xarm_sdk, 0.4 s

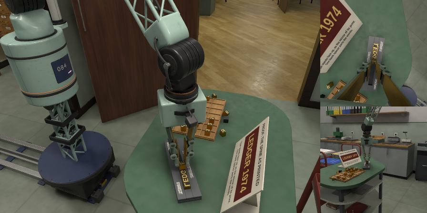R 882 -343 71, 0 0 -100, -87 -50 0, 19. Camera 1049 -858 647, -33 75 -57, 93 37 -6
arm.set_servo_cartesian([881.9, -343.3, 71.3, 179.9, 0.3, -60.0])
arm.set_gripper_position(90)

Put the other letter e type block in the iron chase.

arm.set_servo_cartesian([882.6, -343.5, 52.2, 180.1, 0.0, -60.0])
arm.set_gripper_position(0)
